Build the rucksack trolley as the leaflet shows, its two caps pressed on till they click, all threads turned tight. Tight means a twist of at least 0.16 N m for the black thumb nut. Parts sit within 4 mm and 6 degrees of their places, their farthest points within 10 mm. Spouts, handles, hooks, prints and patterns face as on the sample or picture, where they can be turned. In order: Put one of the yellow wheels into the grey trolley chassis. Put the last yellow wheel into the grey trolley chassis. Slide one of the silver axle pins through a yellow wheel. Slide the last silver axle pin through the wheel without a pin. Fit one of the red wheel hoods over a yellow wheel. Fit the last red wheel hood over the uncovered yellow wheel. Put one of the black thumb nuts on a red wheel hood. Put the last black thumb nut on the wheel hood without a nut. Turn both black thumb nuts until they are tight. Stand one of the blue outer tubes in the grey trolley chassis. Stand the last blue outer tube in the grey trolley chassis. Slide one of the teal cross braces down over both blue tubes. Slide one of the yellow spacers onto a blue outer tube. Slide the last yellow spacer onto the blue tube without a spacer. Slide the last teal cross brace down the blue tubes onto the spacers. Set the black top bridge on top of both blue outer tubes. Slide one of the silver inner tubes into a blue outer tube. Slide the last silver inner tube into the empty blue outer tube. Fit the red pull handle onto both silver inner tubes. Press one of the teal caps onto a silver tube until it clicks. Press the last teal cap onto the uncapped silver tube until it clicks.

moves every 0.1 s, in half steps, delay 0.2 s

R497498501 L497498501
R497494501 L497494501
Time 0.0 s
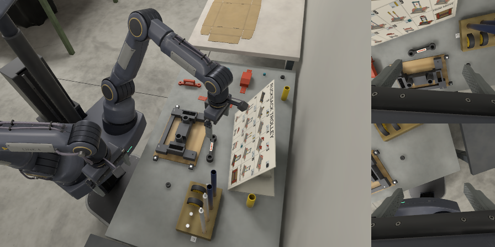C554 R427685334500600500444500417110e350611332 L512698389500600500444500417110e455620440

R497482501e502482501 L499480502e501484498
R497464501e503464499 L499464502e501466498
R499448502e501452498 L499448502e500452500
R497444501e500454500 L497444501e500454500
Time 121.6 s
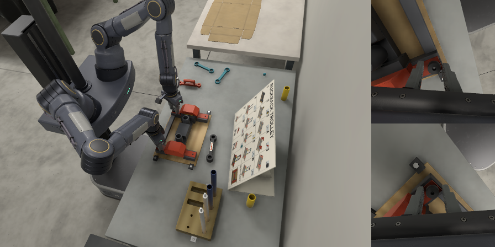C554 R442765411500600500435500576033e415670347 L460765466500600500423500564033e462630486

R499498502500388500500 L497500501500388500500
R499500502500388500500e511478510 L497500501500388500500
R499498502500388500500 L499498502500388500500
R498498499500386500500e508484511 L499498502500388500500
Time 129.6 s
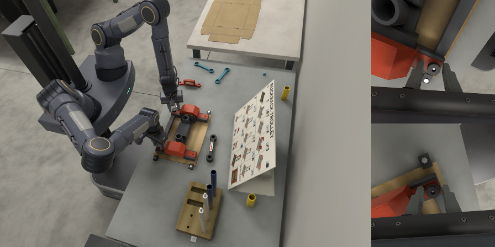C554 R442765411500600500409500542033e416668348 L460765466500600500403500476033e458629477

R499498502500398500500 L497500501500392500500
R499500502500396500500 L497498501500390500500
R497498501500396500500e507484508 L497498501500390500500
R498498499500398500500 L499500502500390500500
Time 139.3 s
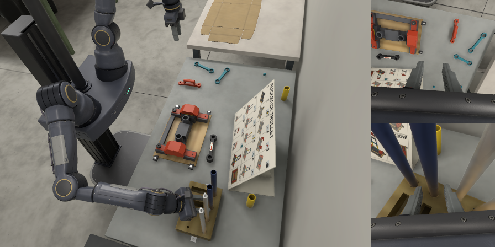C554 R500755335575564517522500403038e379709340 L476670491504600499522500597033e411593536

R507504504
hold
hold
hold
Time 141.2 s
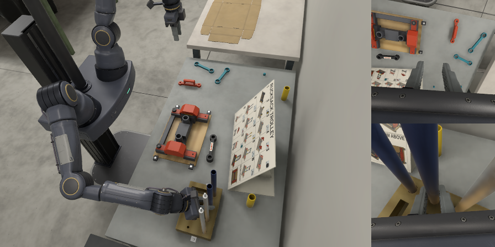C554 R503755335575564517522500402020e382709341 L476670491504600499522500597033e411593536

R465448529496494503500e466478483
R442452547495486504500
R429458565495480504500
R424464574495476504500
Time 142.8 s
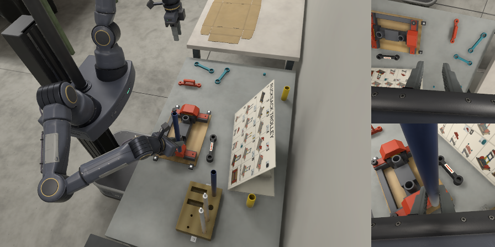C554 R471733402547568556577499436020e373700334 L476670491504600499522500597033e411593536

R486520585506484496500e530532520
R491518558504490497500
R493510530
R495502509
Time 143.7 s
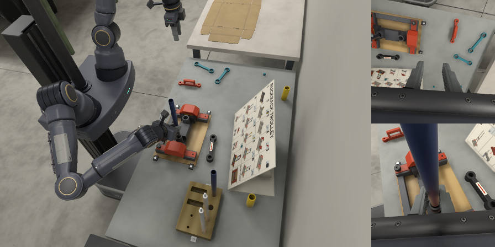C554 R468738420541564564584500446020e380706338 L476670491504600499522500597033e411593536

R498512499
R497516501
R497530501
R497544501
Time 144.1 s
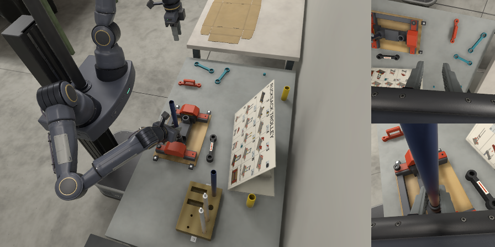C554 R468740420541564565584500447020e379707339 L476670491504600499522500597033e411593536

R498556499e492532516
R500560500e493534519
R499548502
R497534501
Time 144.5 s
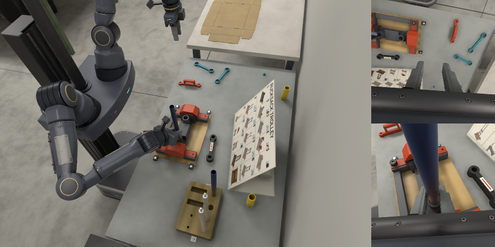C554 R468747420541563565584500446020e378711340 L475670491504600499523500597033e411593536

R497524501
R499522502e506494496
Re511484492
hold
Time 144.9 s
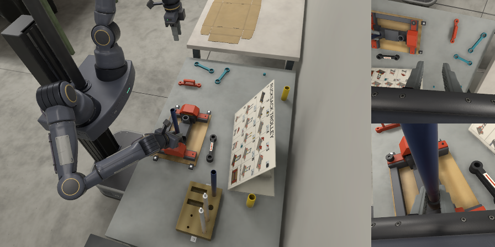C554 R468752420541563565584500446020e377713342 L475670491504600499522500597033e411593536

R499510502e506490496
R499502502
hold
R499500502499500502500
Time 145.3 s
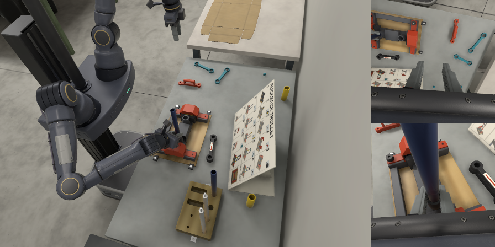C554 R468752420541563565584500446020e378710340 L476670491504600499522500597033e411593536

hold
hold
R497502501499500502517
hold
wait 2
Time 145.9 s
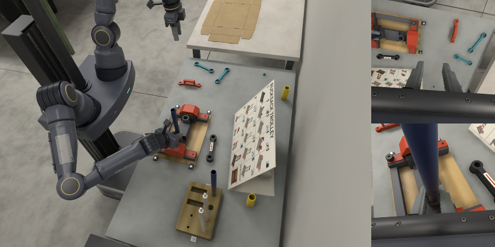C554 R468752420541564565584500446020e378709340 L476670491504600499522500597033e411593536

R499498502500500500500
hold
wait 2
R489484483
R481466468500500500503
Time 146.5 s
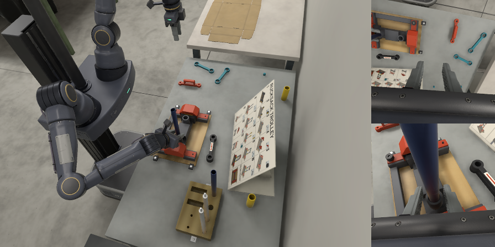C554 R468752420541564565584501446037e379709340 L476670491504600499522500597033e411593536

R479456458
R485452454497502501500e473470482
R505446442494508504500e489460481
R525438430492514507503
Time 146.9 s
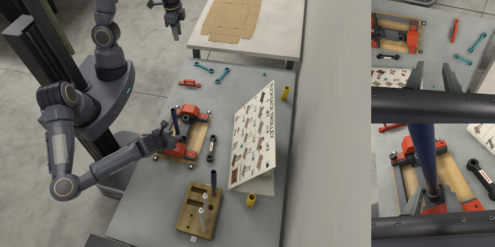C554 R465746414541564565584501446037e373704336 L475670491504600499522500597033e411593536

R539436423490516511500
R543438421488518510500
R540438417488520510500
R536438417488522510500e516438490
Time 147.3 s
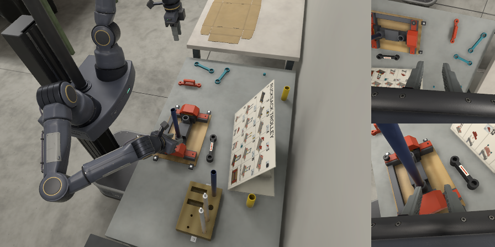C554 R471733399543571557579502438040e375691332 L476670491504600499522500597033e411593536

R533436414488522510500
R533438414490522511500
R536440413490522511500
R538444416490522511500
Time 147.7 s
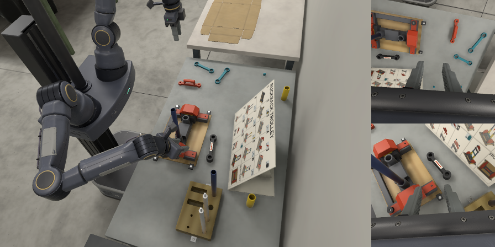C554 R478721381545578544568502427040e378678330 L475670491504600499522500597033e411593536

R545452413491522509500e537460507
R552462412491520509500
R560478414494518508500
R566486419495518506500
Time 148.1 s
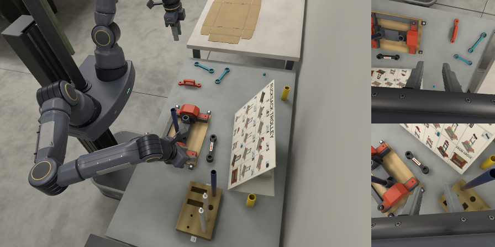C554 R486711366545583533558502418040e383670331 L475670491504600499523500597033e411592536

R557500437495514504500
R543506459495508502500
R522508480
hold
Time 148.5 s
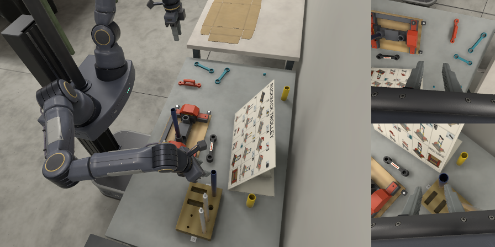C554 R498708349544586526548502412040e394666335 L476670491504600499522500597033e411592536

R500500500
hold
hold
R509518509
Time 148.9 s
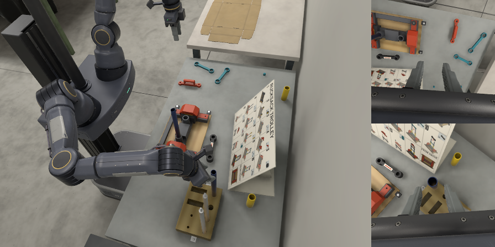C554 R501709347544587524546500411040e397666336 L475670491504600499522500597033e411592536

R520536514
R523544516
R520538513500502500500
R512522508
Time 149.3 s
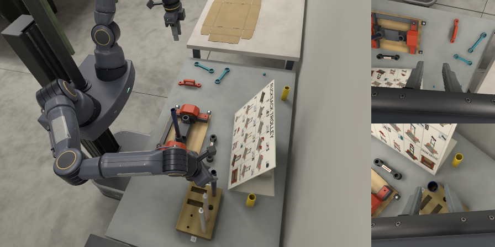C554 R504714348544587524547500412040e400668337 L476670491504600499522500597033e411592536

hold
hold
R497498501
R497498501500500500460
hold
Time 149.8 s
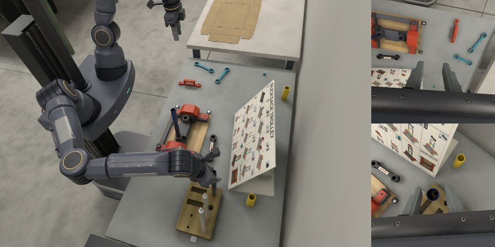C554 R507719350544587523546500411040e402671339 L475670491504600499522500597033e411592536

hold
hold
hold
hold
hold
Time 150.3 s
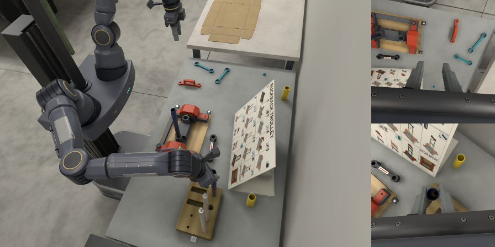C554 R507719350544587523546501411020e402671339 L476670491504600499522500597033e411592536

hold
R499472502 L509524509502496496517
R499448502e505482503 L520550514505490496500
R497438510 L533576519507484490500
R492444521500498500500 L544590520511478488500
R477454549500490500500 L548600520514472482500
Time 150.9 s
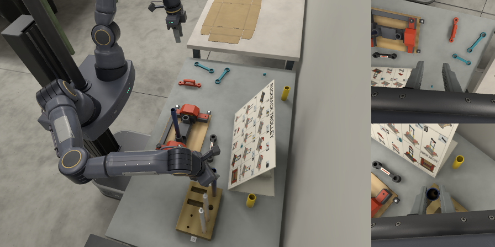C554 R507713350544587523546501411020e402668339 L478676492506600501518498598033e415594536

R465466577499484502500 L549598518513470480500
R456476599499480502500 L547594517512470477500
R454478607499476502500 L545592518512470477500
R456482612499472502500e502496501 L542590519510470476500
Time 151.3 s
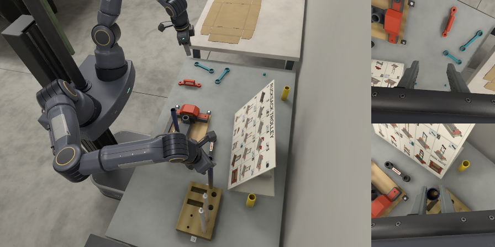C554 R503705358542587525551500414020e400664338 L487694496515598511501489599050e426597533

R462480613499472502500 L538586517510472476500
R466480615500470500500 L537586519511472474500
R471478613500470500500 L537584521510472471500
R474478617500468500500 L536584523508472471500
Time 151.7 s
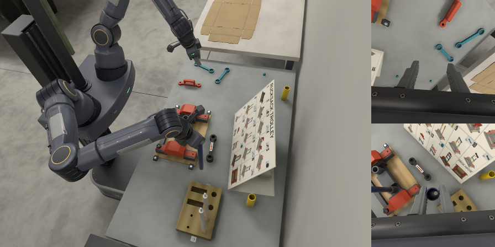C554 R494701384535588532567500426020e401661338 L497715500528593524476483595050e444605523

R475480615500470500500e543498526 L535582524507474472500e562562444
R474484617503470499500 L532586530508474471500e563574447
R471488613503472499500 L531584532507476470500e560582452
R467490618503470499500 L531588536506476467500e563592456
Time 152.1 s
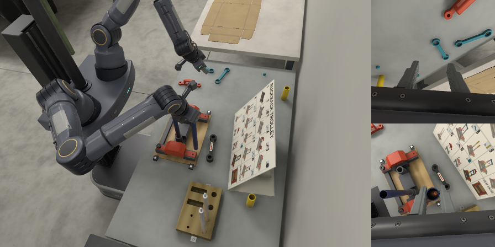C554 R488698407527588539582500442020e408660343 L505733505539585536454484588050e457617511

R465496612501472498500 L531588541506476467500e558600465
R464500614503474499500 L531594545505478469500e555614472
R463504607503478499500 L531590545504482471500e545614482
R467508591503484499500 L529578540503486477500e533598492
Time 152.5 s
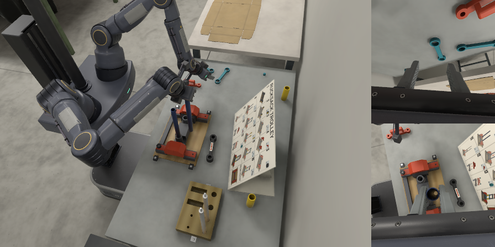C554 R482697430519587545592500460020e418660351 L511751512549573547438492578050e469637504

R477512562501490498500 L524558532501490485500e521578497
R485508533 L513530518500496491500e511542501
L504508506e504516502
Le501504503
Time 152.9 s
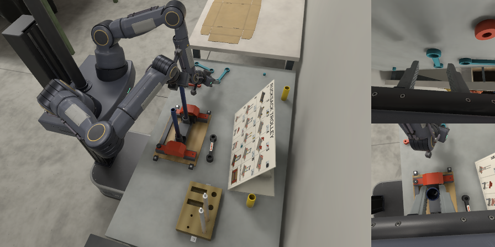C554 R477699447515587548595500470020e423660356 L517766520554565553430500571050e474653503

L498498499
hold
hold
L498498499
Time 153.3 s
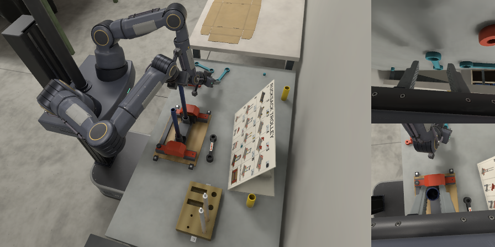C554 R476699448515587548595500470020e423660356 L517767520555564553430501572050e474653503

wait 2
R497502501 L498498499
R497506501
R496512498
R496516498
R496530498
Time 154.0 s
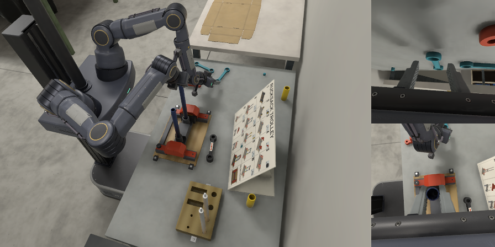C554 R476700448515587548595500470020e423661356 L518767520555564553430501572050e474653503

R497544501
R498556499500500500500
R500558500
R500550500
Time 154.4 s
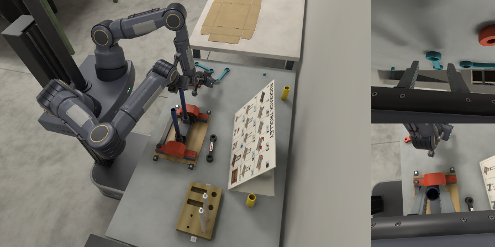C554 R476707447515587548595500470020e423664356 L517767520555564553430501572050e474653503

R497538501
R497528501
R498522499
hold
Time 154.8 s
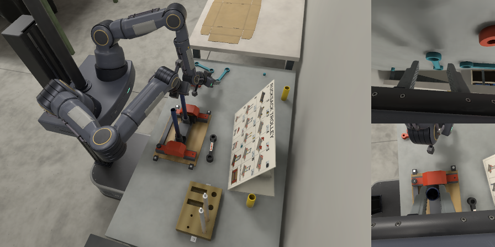C554 R476713447515587548595500470020e423667355 L517767520555564553430501572050e474653503

hold
R500508500
R499500502e502512501
Re502510501
R497498501
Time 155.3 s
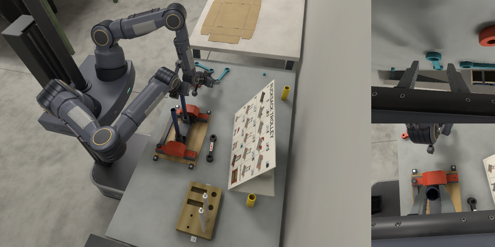C554 R476713447515587548595501470020e423667355 L518767520555564553430500572050e474653503

hold
hold
R498500499500500500516
hold
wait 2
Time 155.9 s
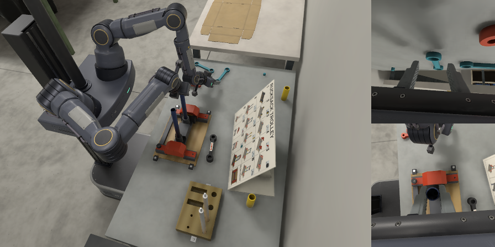C554 R476713448515587548595501470020e423668355 L518767520555564553430501572050e474653503

hold
R497498501
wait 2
R495476488
R489452472
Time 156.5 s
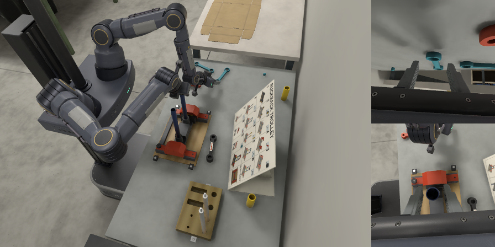C554 R476713447515587548595501470036e423668355 L518767520555564553430501572050e474653503

R486436457499496497500
R482438448497492496500
R475450426496486491500e449486458
R469470406495480488500e436504449
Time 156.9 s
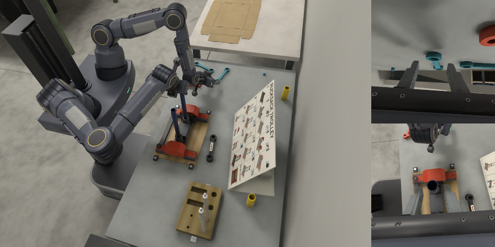C554 R475704441515587548596499471036e418662351 L517767520555564553430501572050e474653503

R467492393493474487500e430516448
R467506393491470487500e430524453
R470522392490470484500
R470530391490468484500
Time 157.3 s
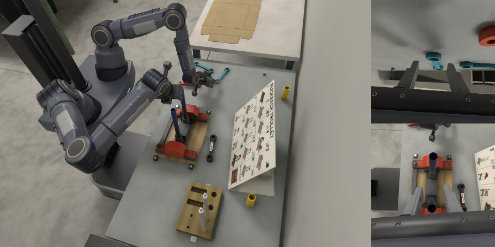C554 R469699422515587546599491486036e404664340 L517767519555564553430500572050e474653503

R471536398490468484500e430532469
R473542399489466483500e432542474
R478550403489466483500
R479554404488466485500
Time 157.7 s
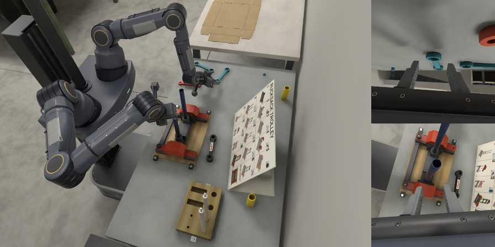C554 R463705400515589544597479509036e388671333 L517767519555564553430501572050e474653503

R482560403488466485500
R483558406490466484500e452540493
R485558407489466486500e459544497
R487556406489468486500
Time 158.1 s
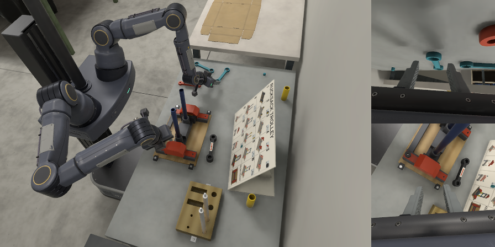C554 R460717380515590540589470534036e376678330 L517767519555564553430501572050e474653503

R489558402489468486500
R490556401488468487500
R491552403490470488500
R489548402490474488500e492522503
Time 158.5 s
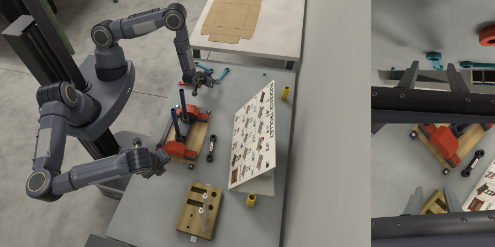C554 R457727362515591539577465553036e371684330 L517767519555564553430501572050e474653503

R487538415493480492500e494520504
R489526434496488495500
R494512463
R497504489498498499500
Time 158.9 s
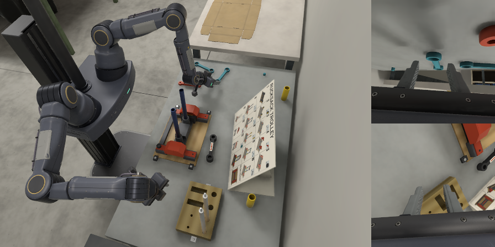C554 R455737343515592536564463568036e369687330 L517767519555564553430500572050e474653503

hold
hold
hold
hold
